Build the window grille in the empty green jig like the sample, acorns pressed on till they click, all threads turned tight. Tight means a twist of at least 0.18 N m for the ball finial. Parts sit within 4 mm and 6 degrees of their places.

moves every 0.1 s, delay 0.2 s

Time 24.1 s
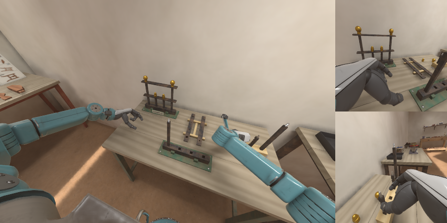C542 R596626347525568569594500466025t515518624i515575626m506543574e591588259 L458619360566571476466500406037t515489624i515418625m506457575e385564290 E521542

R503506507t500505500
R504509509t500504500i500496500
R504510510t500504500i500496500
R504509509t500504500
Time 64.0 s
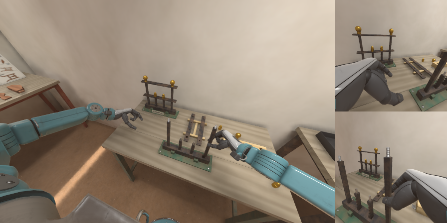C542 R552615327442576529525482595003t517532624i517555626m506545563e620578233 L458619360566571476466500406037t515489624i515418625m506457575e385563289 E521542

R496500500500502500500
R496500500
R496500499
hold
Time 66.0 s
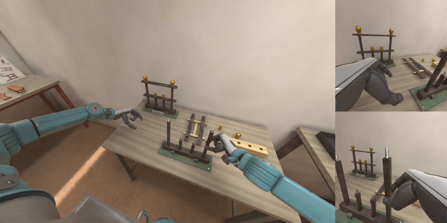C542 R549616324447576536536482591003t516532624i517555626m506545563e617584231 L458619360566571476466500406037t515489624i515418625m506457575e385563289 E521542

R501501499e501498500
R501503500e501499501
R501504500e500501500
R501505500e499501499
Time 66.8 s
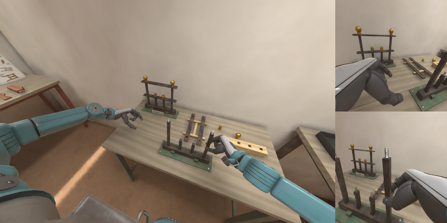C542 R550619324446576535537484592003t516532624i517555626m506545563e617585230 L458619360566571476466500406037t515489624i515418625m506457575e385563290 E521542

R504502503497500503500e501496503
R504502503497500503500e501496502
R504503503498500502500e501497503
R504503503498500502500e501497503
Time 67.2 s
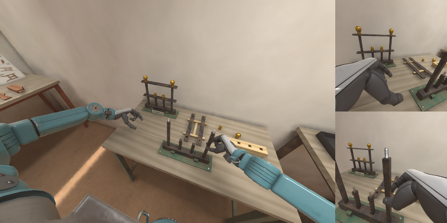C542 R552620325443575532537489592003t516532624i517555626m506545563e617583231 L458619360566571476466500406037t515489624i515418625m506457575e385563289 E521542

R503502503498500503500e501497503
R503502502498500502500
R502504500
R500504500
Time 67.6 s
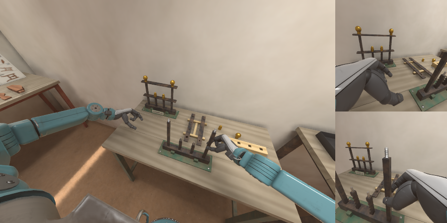C542 R553622326440574530538493592003t516532624i517555626m506545563e618582232 L458619360566571476466500406037t515489624i515418625m506457575e385563289 E521542

R500505500
R500505500
R500505500
R500504500
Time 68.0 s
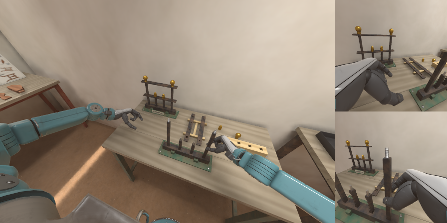C542 R553624327440574530538493592003t516532624i517555626m506545563e617583232 L458619360566571476466500406037t515489624i515418625m506457575e385563289 E521542

R500503500
hold
hold
Rt503512497i501489496
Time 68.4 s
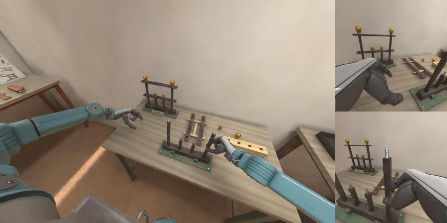C542 R553626327440574530538493592003t516532624i517555626m506545563e617584232 L458619360566571476466500406037t515489624i515418625m506457575e385563290 E521542

R501500499t501504499i500496499
R502499499t500499500i500501500
R502498499t500499500
R503497499t500498500i500502500
R504495498t500498500i500502500
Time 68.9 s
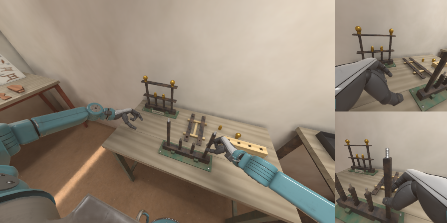C542 R554625326440574530538493592006t516530624i517557626m506545563e617584231 L458619360566571476466500406037t515489624i515418625m506457575e385563290 E521542

R507491496t500494500i500507500m500500502
R512487495499500501500t499490500i499514499
R520483494499499501500t499485500i499518499m500499507
R528481492498498501500t500483500i499519500m500499504
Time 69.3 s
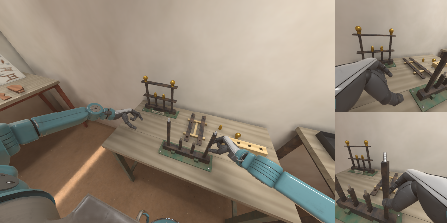C542 R557622325440574530538493592014t516525624i517563626m506545564e620581230 L458619360566571476466500406037t515489624i515418625m506457575e385563290 E521542

R536479492497498501500t500489500i499513500m500499508
R541479492497497502500t500495500e521459487
R545480493497498502500t500501500m500500505
R548481494
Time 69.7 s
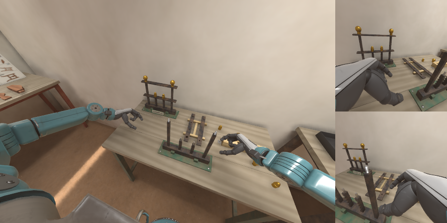C542 R570613322438574525535497594038t515510624i515582626m506543572e628567224 L458619360566571476466500406037t515489624i515418625m506457575e385563290 E521542

R547482493498500501500t500501500
R547482493
R546481493500500502500
R544481493501501502500
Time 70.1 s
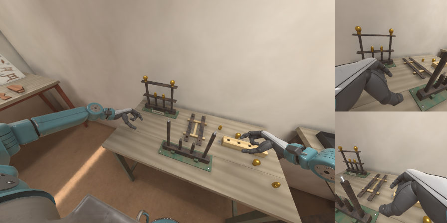C542 R591605319437574523535500594037t515511624i515582625m506544574e633554217 L458619360566571476466500406037t515489624i515418625m506457575e385563289 E521542

R537482493501500502500
R529485494501500502500
R519490496
R510494497
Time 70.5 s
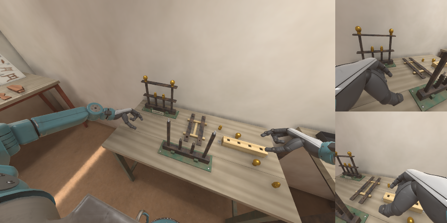C542 R607598316435572525535499594037t515511624i515582625m506544574e634551210 L458619360566571476466500406037t515489624i515418625m506457575e385563290 E521542

R504497498
R501499500500499500500
hold
hold
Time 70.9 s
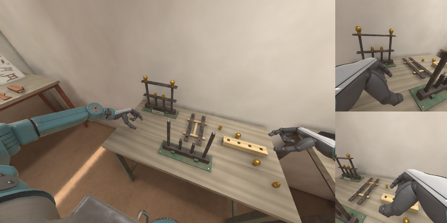C542 R610596316435571525535499594037t515511624i515582625m506544574e634551209 L458619360566571476466500406037t515489624i515418625m506457575e385563290 E521542

hold
hold
hold
hold
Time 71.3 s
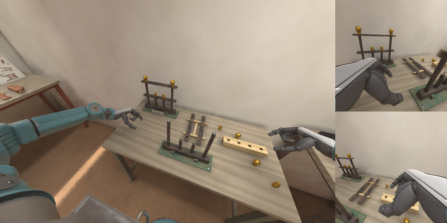C542 R609596316434571525535499594037t515511624i515582625m506544574e634551210 L458619360566571476466500406037t515489624i515418625m506457575e385563290 E521542

B502502500
B510507500
B520515500
B530523500
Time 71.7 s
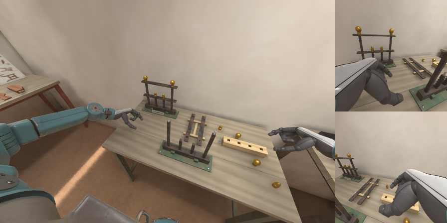C541 R609596316434571525535499594037t515511624i515582625m506544574e633551211 L458619360566571476466500406037t515489624i515418625m506457575e385563290 E521542

R499501502 B538530500
B544534500
B548537500
B549538500
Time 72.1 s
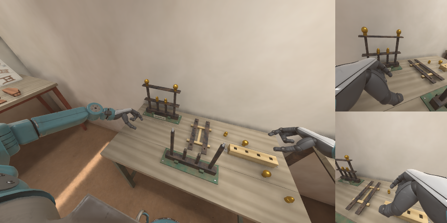C542 R609596316434571525535499594037t515511624i515582625m506544574e634551210 L458619360566571476466500406037t515489624i515418625m506457575e385563290 E521542

B548537500
B545534500
B539530500
B531525500
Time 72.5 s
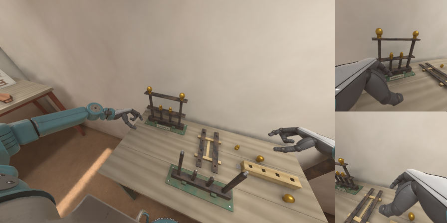C542 R609596315434571525535499594037t515511624i515582625m506544574e634551209 L458619360566571476466500406037t515489624i515418625m506457575e385563289 E521542

B522518500
B512509500
hold
hold
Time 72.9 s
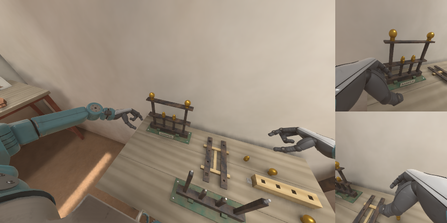C542 R609596315435572524535500594037t515511624i515582625m506544574e634551209 L459619360566571475465500406037t515489624i515418625m506457575e385563289 E521542

hold
hold
hold
hold
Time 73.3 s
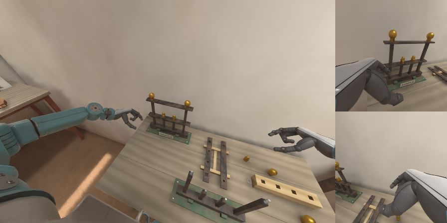C542 R609596315434571525535499594037t515511624i515582625m506544574e634551209 L458619360566571476466500406037t515489624i515418625m506457575e385563289 E521542

hold
E493503
E471511
E439523
E407535
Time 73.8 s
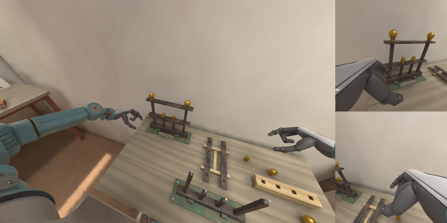C542 R608596317434571524533499594037t515511624i515582625m506544574e634551212 L456619359567571477467500406037t515489624i515418625m506457575e384563288 E520542

E387543
E383544
E398538
E429526
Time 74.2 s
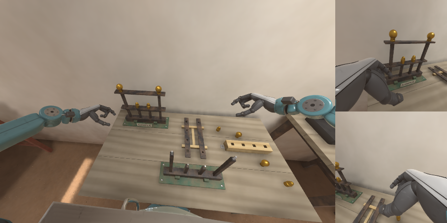C550 R567593353430571497495499600037t515511624i515582625m506544574e631548265 L411616334571571504505500400037t515489624i515418625m506457575e371560240 E497551

hold
hold
hold
hold
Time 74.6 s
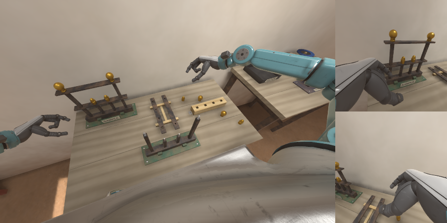C557 R528591368434571476465499594037t515511624i515582625m506544574e615546303 L384614304566571525535500406037t515489624i515418625m506457575e374559202 E480557

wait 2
L501500500
L504501502500502501500
L509502504501504502500
L518505508502507504500
